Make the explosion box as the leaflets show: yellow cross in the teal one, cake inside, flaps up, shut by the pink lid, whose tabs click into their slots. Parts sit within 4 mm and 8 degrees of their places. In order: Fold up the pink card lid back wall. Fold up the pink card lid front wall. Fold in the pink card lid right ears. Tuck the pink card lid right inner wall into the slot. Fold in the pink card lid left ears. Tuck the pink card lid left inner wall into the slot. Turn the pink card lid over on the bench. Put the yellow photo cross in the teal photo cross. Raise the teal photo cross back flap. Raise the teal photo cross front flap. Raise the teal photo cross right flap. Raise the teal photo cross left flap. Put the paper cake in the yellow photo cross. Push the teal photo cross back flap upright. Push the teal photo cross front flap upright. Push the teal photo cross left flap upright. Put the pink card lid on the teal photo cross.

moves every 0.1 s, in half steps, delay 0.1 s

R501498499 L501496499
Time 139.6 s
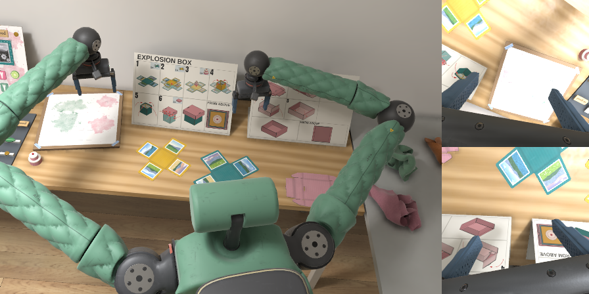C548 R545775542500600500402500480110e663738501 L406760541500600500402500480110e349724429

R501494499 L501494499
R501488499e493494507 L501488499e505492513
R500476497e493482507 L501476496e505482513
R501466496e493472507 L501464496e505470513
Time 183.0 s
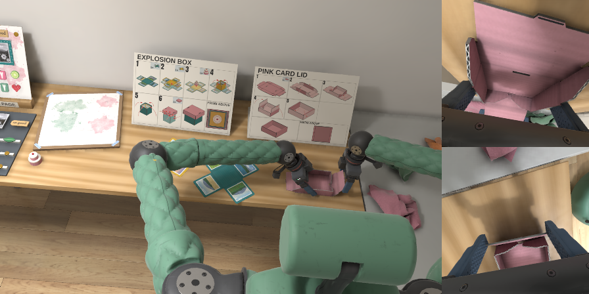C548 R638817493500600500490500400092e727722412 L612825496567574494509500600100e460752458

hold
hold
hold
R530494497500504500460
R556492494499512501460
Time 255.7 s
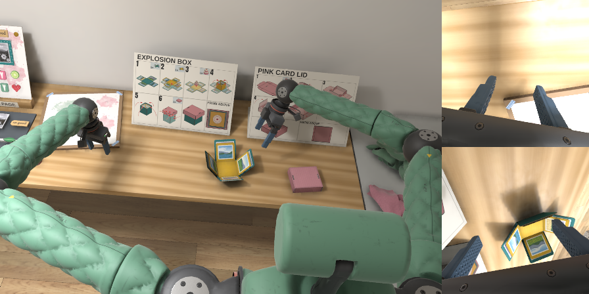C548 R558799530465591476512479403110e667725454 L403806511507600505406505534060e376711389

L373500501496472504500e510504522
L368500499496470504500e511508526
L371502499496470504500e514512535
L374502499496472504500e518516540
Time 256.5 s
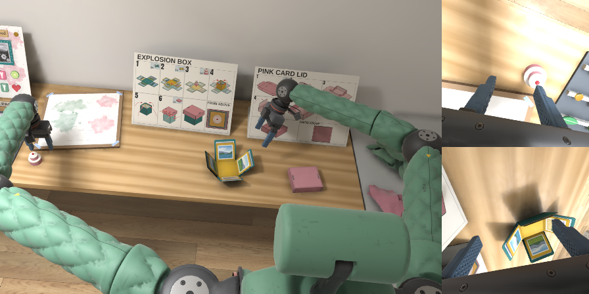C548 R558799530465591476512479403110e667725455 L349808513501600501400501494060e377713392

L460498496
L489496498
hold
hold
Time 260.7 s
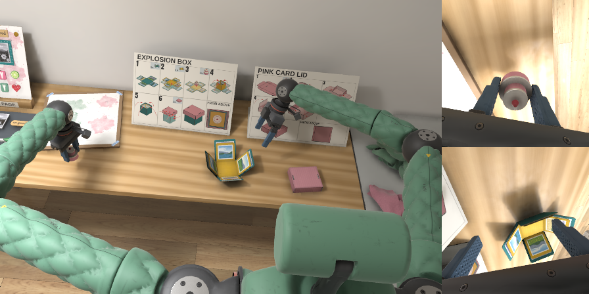C548 R558799530465591476512479403110e667725455 L386807505499600500457500410046e373712383

L646490503499484499500e526492558
L643492503499486499500e529496564
L645492504499486499500e533490568
L645490504501484499500e536488570
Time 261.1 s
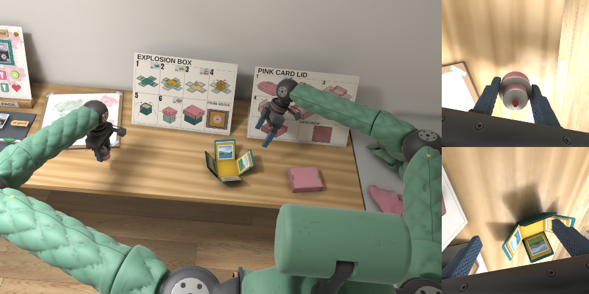C548 R558800530465591476512479403110e667725455 L415806505500600500467500406046e377710390

L643488503500484500500e540488574
L644488501500484500500e545490579
L643490503500484500500e552492585
L640490503499484499500e557494586
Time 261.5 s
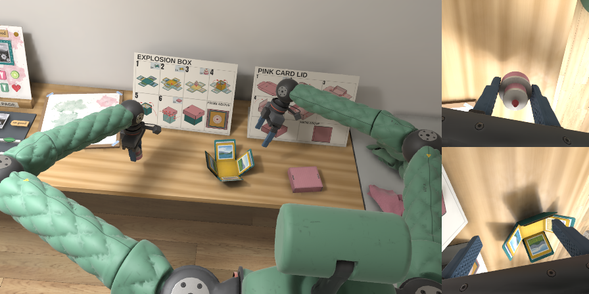C548 R558799530465591476512479403110e667725455 L445804506499600500478500402046e383707402

L647490504500486497500e564492590
L645490504501486499500e567492587
L646490503500484500500e575498593
L645488504500484500500e581500592
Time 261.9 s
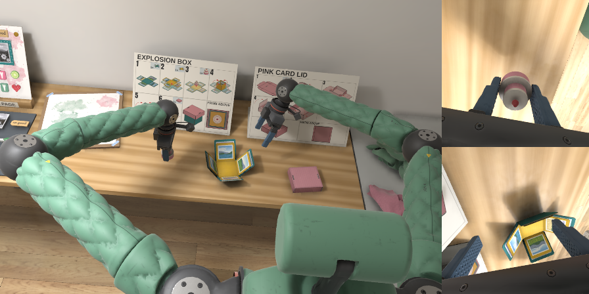C548 R558799530465591476512479403110e667725455 L470803507500600500487500401046e394704417

L642490504500484500500e586496589
L633496505501484499500e591500585
L628496508501484499500e592504580
L622498511500484500500e593508576
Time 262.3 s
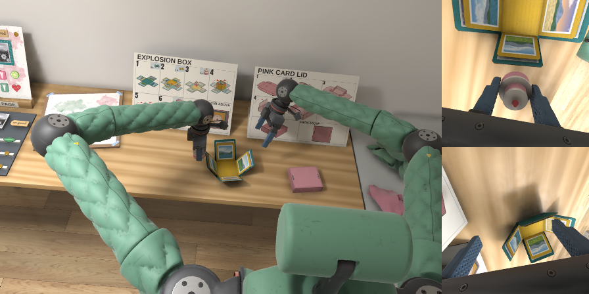C548 R559800530465591476512479403110e667725455 L503802508500600500501500400046e410702434

L614506511500484500500e590518571
L582528507500488500500e571528553
L551546506501492499500e553538540
L521560500e535544527
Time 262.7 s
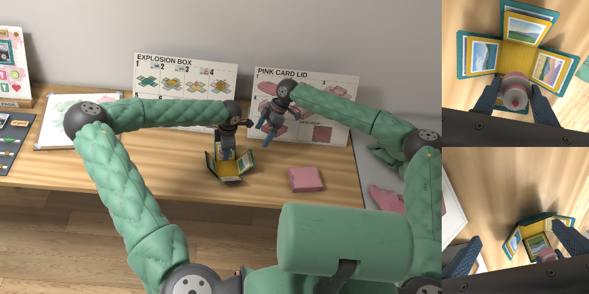C548 R559799530465591476513479403110e666725455 L525804511500600500511500401046e426703446

L507554498e524540519
L500534497
hold
hold
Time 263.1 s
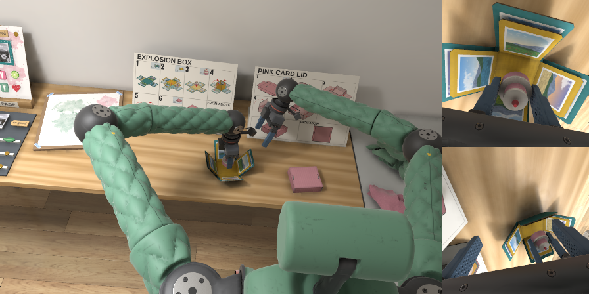C548 R558799530465591476512479403110e666724455 L528815511500600500513500401046e429708449

L503496497
L503500497
L501520499
L501540499
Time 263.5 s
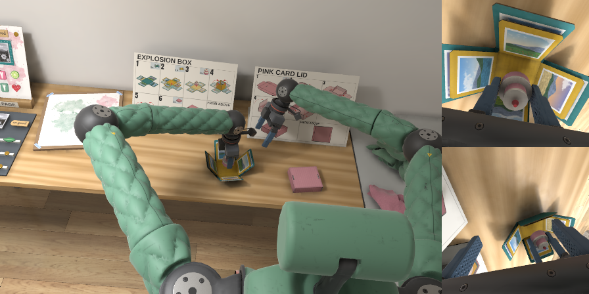C548 R559799530465591476512479403110e667724455 L528816511500600500513500401046e429709449

L500544497
L501532499
Le518516510
L503502497500500500517
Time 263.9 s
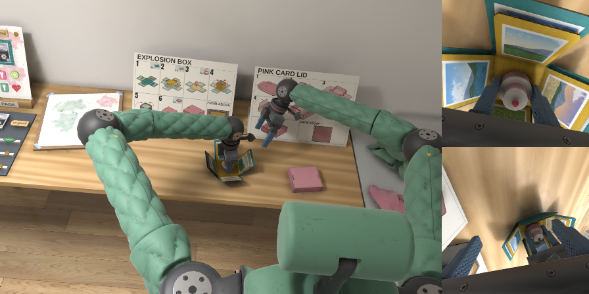C548 R558800530465591476512479403110e666724455 L528824511500600500513500401046e430714450

hold
hold
hold
hold
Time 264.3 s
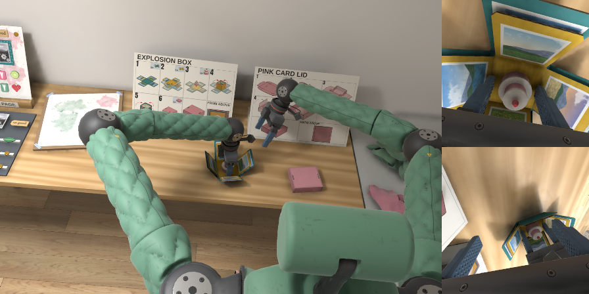C548 R559799530465591476512479403110e667724455 L528825511501600500513500401063e431713450

hold
L501464499
L501430496501500499500
L502414489506502487500e468478479
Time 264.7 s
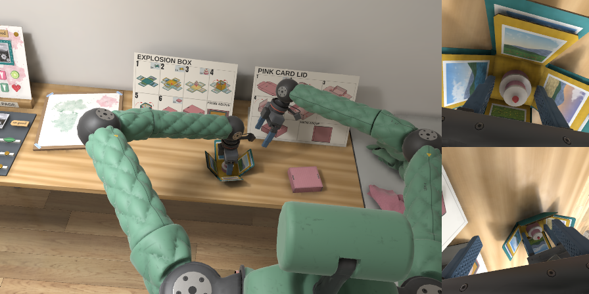C548 R558800530465591476512479403110e666724455 L528821511501600500513500401063e430712450

R496496496 L500422479510504471540e440492459
R469502493 L501450469517506451540e410524435
R437510489e437522519 L501478460522506437540
R414512487e420518522 L498486455525508428524
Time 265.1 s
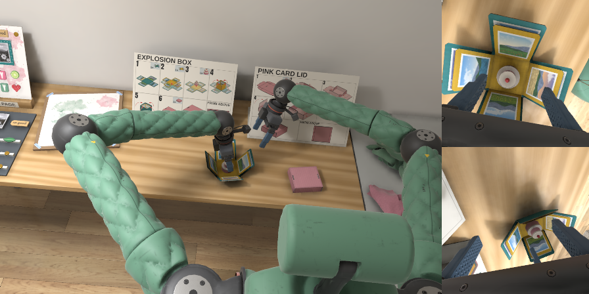C548 R554800530465591476513479403110e665726455 L528808506525596508510506401097e417709440

R404514486e409518523 L498486455526508427500
R410526483 L498494455525506431500
R427524485500500500500 L501496463523506439500
R458536489 L502520477515504460500e471578452
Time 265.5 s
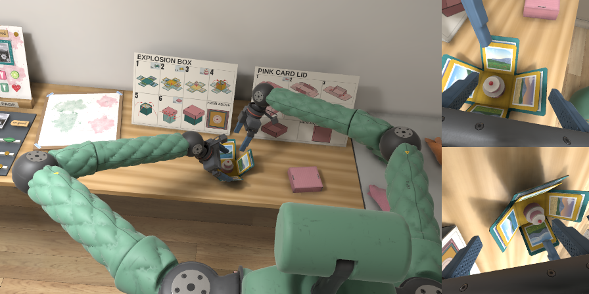C548 R537804528465591476513479403110e651727459 L528806498564574519510516402110e395723419

R484542491 L501540496e499558489
R504532487 L505532510e512540508
R506510478 L501510517e510526509
R506486473 L499488518
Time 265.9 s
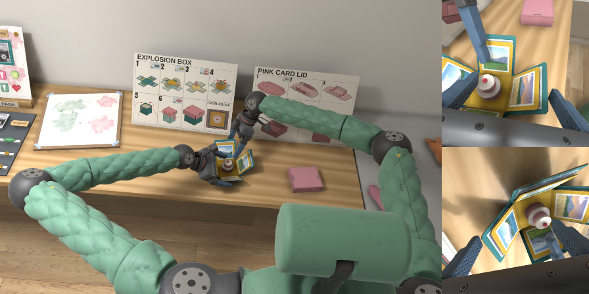C548 R532812525465591476512479403110e647733459 L527812498577560522512520403110e391734413

R503480470 L498482520
R506476470e501492501 L497476527
R507478466 L497476533
R508480461 L497482536
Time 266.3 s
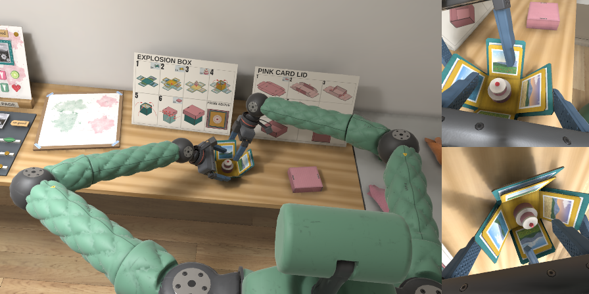C548 R532809520465591476513479403110e651730459 L526809502577560522512520403110e392734413

R508484459 L496486537
R508488461 L496488534
R505492467 L499492528
R503494479 L499494516
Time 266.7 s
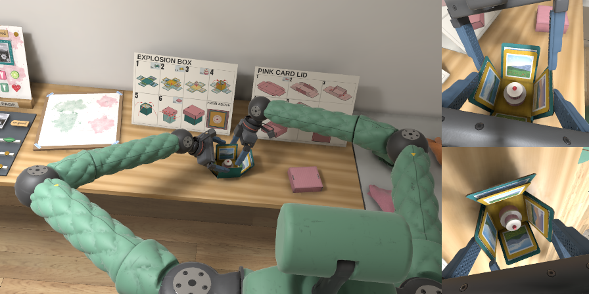C548 R533806513465591476512479403110e657728458 L525806510577560522512520403110e394735416

L500496506
hold
hold
R503506497511500502500e496500502
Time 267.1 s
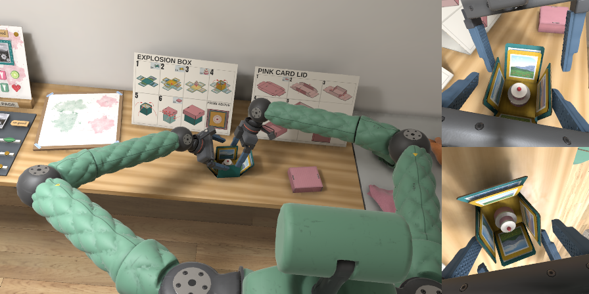C548 R533806510465591476512479403110e658728457 L525806512577560522512520403110e394736417

R501514496523500505500
R503518494529500504500
R503516494527500503491
R503510500517500502500
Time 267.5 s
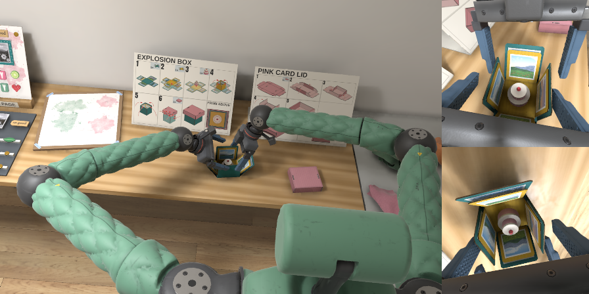C548 R533809510463593490513495401110e661726456 L525806512577560522512520403110e394736417

R500504506507500501482 L503500497500500497500
R500500508 L503510494489500488500
R499498507500500500495 L500524492480502477500e513562498
R499496504 L500532492479502467500e515580492
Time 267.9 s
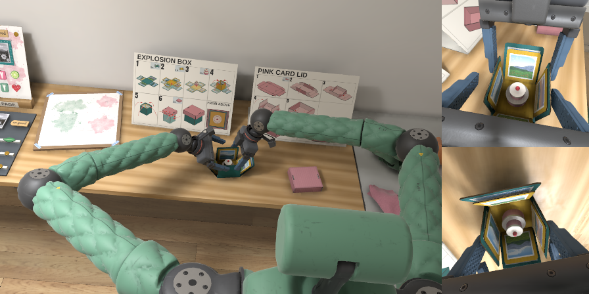C548 R534811511463593495513500401087e662726456 L525808512580557519513515402110e394738416

R500496500 L502534491480502460500e519602485
L505528491489502458500e520612478
L505520494499502459500
L508516497504500460500
